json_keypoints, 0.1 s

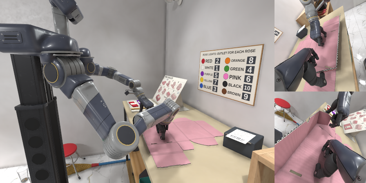R 489 -58 -1, 1 -1 -100, 8 100 -1, 30, tips 16 16 107, 16 78 107, 6 44 74, -10 40 66, -21 39 60. L 452 109 53, 0 0 -100, -55 83 0, 30, tips 15 -15 107, 16 -78 107, 6 -44 74, -10 -40 66, -21 -39 59. Base. Camera 229 -733 414, 19 96 -21, 98 -20 -2
{"right": {"points": [487.6, -57.2, 119.1, 486.5, -83.1, -0.7, 490.5, -33.4, -1.1], "thumb": [16.1, 15.7, 106.9], "index": [16.0, 77.6, 107.1], "middle": [6.2, 43.7, 74.3], "ring": [-9.7, 40.2, 66.3], "little": [-21.2, 39.3, 59.9]}, "left": {"points": [451.1, 108.3, 172.7, 437.7, 129.8, 52.7, 465.6, 87.9, 52.7], "thumb": [15.4, -15.4, 107.2], "index": [16.1, -77.5, 107.3], "middle": [6.1, -43.8, 74.2], "ring": [-9.8, -40.2, 65.8], "little": [-20.8, -39.1, 59.4]}, "base": [0.0, 0.0, 0.000]}

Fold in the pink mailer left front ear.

{"right": {"points": [488.2, -57.7, 106.5, 486.2, -84.1, -13.2, 490.3, -34.2, -13.8], "thumb": [15.3, 15.8, 107.0], "index": [16.0, 77.4, 108.6], "middle": [6.3, 43.7, 74.4], "little": [-20.8, 39.2, 59.5]}, "left": {"points": [444.0, 86.2, 177.1, 434.2, 108.2, 57.0, 454.5, 63.7, 57.2], "thumb": [16.2, -15.8, 106.6], "index": [16.1, -77.6, 107.3], "middle": [6.1, -43.7, 73.5], "ring": [-9.7, -40.5, 66.4], "little": [-21.1, -39.1, 59.5]}, "base": [0.1, 0.0, 0.000]}
